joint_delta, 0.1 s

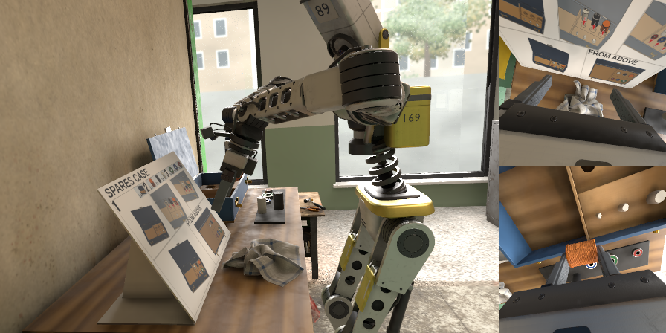R joints 108 46 -119 102 -81 72 -122, 448 -220 137, 0 0 -100, -11 -99 0, 49. L joints 116 71 -120 127 72 -65 57, 431 276 181, 42 -2 -91, -5 -100 0, 110. Torso joints 441. Base. Camera 310 1045 403, 7 -98 -19, -100 -5 -6

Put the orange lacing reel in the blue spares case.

R499469506521499494637490 B500500500
